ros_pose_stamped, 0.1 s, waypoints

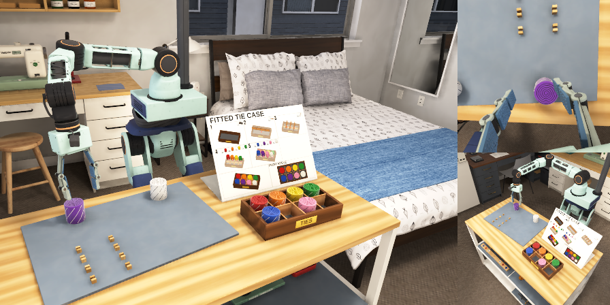R 434 -429 902, 13 5 -99, 28 -96 -1, 76. Base. Camera 1470 -558 1474, -77 48 -42, 51 86 4
pose: {position: {x: 0.4336, y: -0.4286, z: 0.9017}, orientation: {x: -0.988, y: -0.138, z: -0.070, w: 0.015}}
gripper: {position: 0.0762}
base: {forward: 0.0000, left: 0.0000, turn_left: 0.000}

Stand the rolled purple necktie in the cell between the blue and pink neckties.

pose: {position: {x: 0.4169, y: -0.4566, z: 0.8896}, orientation: {x: -0.988, y: -0.141, z: -0.068, w: 0.013}}
base: {forward: 0.0000, left: -0.0001, turn_left: 0.000}
